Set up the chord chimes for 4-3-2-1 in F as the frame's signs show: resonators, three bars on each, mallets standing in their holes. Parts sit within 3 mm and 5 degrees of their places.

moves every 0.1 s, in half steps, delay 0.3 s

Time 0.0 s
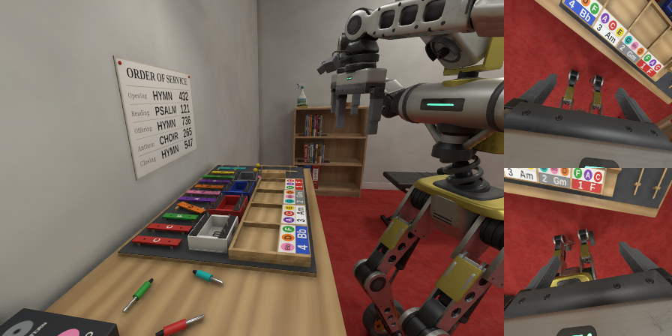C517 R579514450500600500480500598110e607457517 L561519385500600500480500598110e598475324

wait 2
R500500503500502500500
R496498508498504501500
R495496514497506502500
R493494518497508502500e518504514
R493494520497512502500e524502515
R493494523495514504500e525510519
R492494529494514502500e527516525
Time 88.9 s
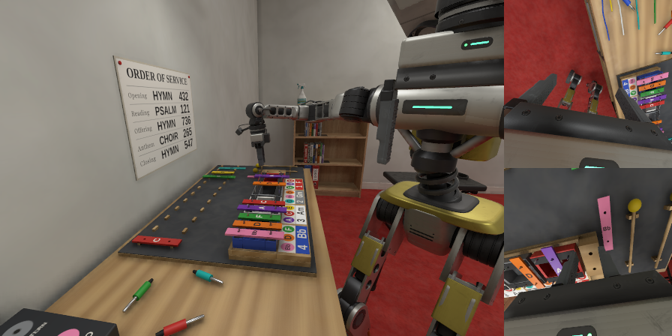C517 R510565477511599497518501598038e569515507 L551519306500600500426500567110e616478278

R498530507
hold
hold
R500500500
R500504500
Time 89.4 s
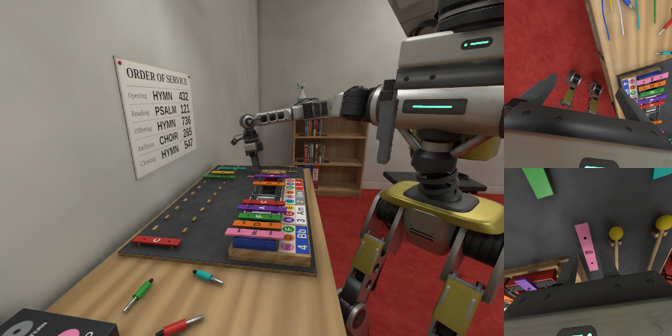C517 R505576491518598496518501598038e565513506 L551519306500600500426500567110e616478278

R499518498
R499530498e496508498
R500532500501500502500
R498528501
R500516500
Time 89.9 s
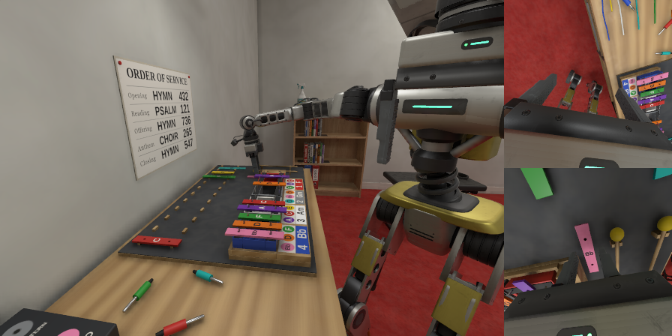C517 R505578491517598497518500598038e565512506 L551519306500600500426500567110e616478278

hold
hold
R501500502500500500462
hold
R500500500
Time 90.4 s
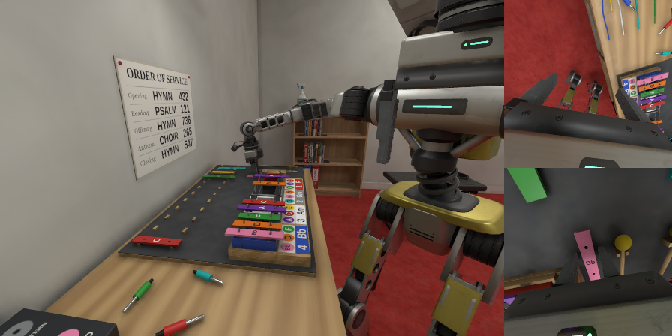C517 R504584491517599497518500598038e564513506 L551519306500600500426500567110e616478278

hold
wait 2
R500492500
R500482500499500498500
R500462497
R500444493
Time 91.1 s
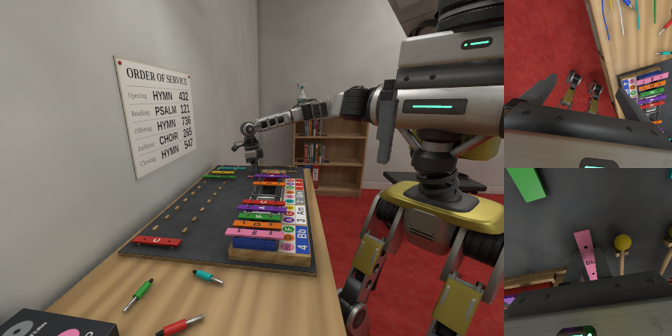C517 R505584491517599497518500598023e564513506 L551519306500600500426500567110e616478278

R501432484
R502428470e500502500
R503440448e490504497
R503456425e478498494
R504478406e471496492
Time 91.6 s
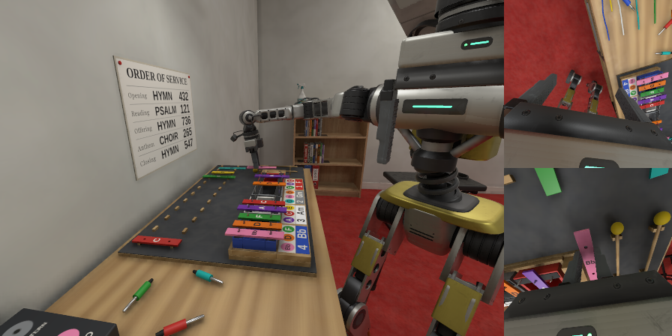C517 R505570488517599497518500598023e566512507 L551519306500600500426500567110e616478278

R505496398
R507504394
R507506394
R507506394
R505504395
